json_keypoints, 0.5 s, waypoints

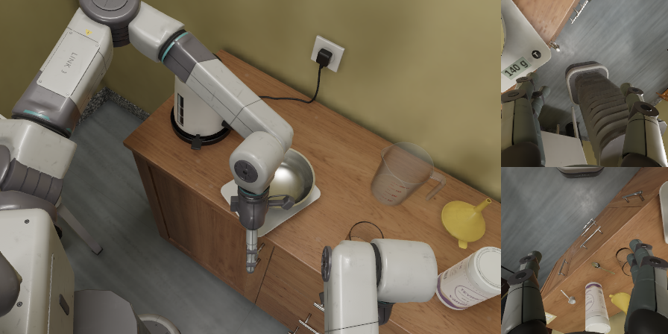R 584 11 222, 0 0 -100, 0 100 0, 126, tips 0 -75 146, 12 74 147, -12 74 147. L 440 201 132, -4 -26 -97, -14 -96 26, 116, tips 0 65 148, 12 -74 147, -12 -62 150. Camera 329 -102 972, 15 49 -86, 98 -18 7
{"right": {"points": [584.5, 10.9, 342.2, 584.1, -62.5, 222.4, 584.1, 83.6, 222.1], "thumb": [0.0, -74.9, 145.6], "index": [11.5, 73.6, 146.7], "middle": [-11.5, 73.6, 146.7]}, "left": {"points": [444.6, 231.7, 248.2, 430.2, 136.1, 149.8, 449.6, 265.8, 114.7], "thumb": [0.0, 64.8, 148.5], "index": [11.5, -74.1, 146.5], "middle": [-11.5, -62.1, 149.5]}}

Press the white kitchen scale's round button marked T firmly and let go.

{"right": {"points": [584.4, 10.8, 342.2, 584.1, -62.5, 222.3, 584.1, 83.6, 222.1]}, "left": {"points": [444.6, 231.7, 248.1, 435.4, 171.0, 140.3, 444.3, 231.0, 124.1], "thumb": [0.0, 6.3, 144.1], "middle": [-11.5, -23.2, 150.7]}}
